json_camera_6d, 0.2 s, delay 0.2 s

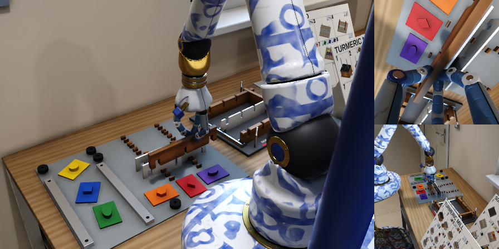R 16 27 983, 0 84 54, -59 -44 68, 5, tips 0 -15 145, 4 7 142, -6 7 142. Base. Camera 662, 1 -84 -54
{"arm": {"position": [0.016, 0.027, 0.983], "rotation": [-0.810, 0.312, -0.496, -0.586, -0.438, 0.682], "gripper": 0.005, "thumb": [0.000, -0.015, 0.145], "index": [0.004, 0.007, 0.142], "middle": [-0.006, 0.007, 0.142]}, "base": [0.000, 0.000, 0.000]}

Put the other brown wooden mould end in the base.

{"arm": {"position": [0.036, -0.012, 0.984], "rotation": [-0.923, 0.206, -0.324, -0.384, -0.493, 0.781], "gripper": 0.021, "thumb": [0.000, 0.012, 0.128], "index": [-0.019, -0.011, 0.120], "middle": [0.018, -0.010, 0.120]}, "base": [0.000, 0.000, 0.000]}
